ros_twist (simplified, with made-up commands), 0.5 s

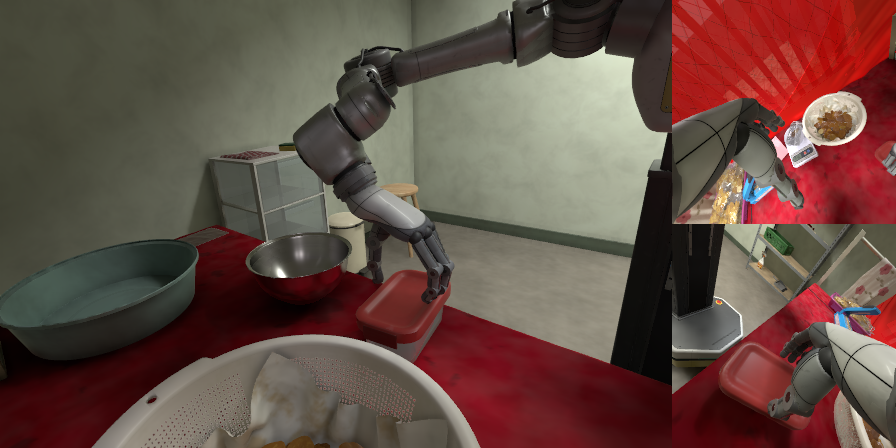R 507 -334 96, 0 0 -100, -15 99 0, 71, tips 12 7 134, 25 94 135, 7 94 135, -11 94 131. L 552 -109 465, 0 0 -100, -100 0 0, 104, tips 9 10 133, 25 -112 135, 6 -113 135, -11 -113 131. Camera 897 -69 360, -66 -67 -34, -69 72 -9

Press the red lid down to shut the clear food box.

right_twist: {linear: {x: 0.000, y: -0.001, z: -0.006}, angular: {x: 0.00, y: 0.00, z: 0.00}}
right_gripper: {position: 0.059}
right_thumb: {thumb_x: 0.000, thumb_y: 0.004, thumb_z: 0.000}
right_index: {index_x: -0.001, index_y: -0.003, index_z: 0.000}
right_middle: {middle_x: 0.000, middle_y: -0.005, middle_z: 0.000}
right_ring: {ring_x: 0.000, ring_y: 0.000, ring_z: 0.000}
left_twist: {linear: {x: 0.000, y: 0.000, z: 0.000}, angular: {x: 0.00, y: 0.00, z: 0.00}}
left_gripper: {position: 0.104}
left_thumb: {thumb_x: 0.000, thumb_y: 0.000, thumb_z: 0.000}
left_index: {index_x: 0.000, index_y: 0.000, index_z: 0.000}
left_middle: {middle_x: 0.000, middle_y: 0.000, middle_z: 0.000}
left_ring: {ring_x: 0.000, ring_y: 0.000, ring_z: 0.000}
